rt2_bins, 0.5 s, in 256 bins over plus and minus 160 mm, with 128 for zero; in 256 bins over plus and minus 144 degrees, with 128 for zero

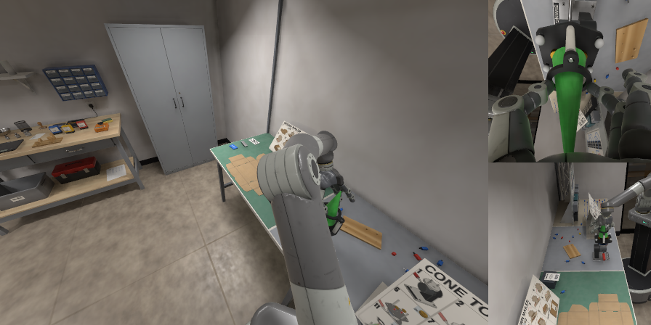R 549 -54 320, -30 -35 -89, 73 -69 2, 58, tips 0 -39 175, 30 97 176, 0 42 178, -30 100 174. Base. Camera 23 181 904, 75 22 -62, 28 -96 0

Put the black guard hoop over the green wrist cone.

0 128 128 121 128 128 128 183 128 128 128 128 128 128 128 128 128 128 128 128 128 128 128
